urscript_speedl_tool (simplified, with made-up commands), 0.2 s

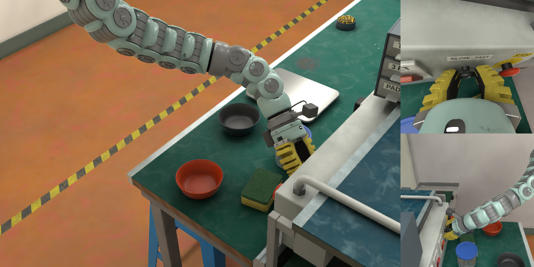R 173 737 708, 36 64 -68, -67 -33 -67, 28. Camera 1586, -4 66 75, 100 7 0

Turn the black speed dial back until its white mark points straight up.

speedl(in_tool([0.000, 0.006, -0.006, -0.08, 0.01, -0.11]), a=5)
rq_move(251)
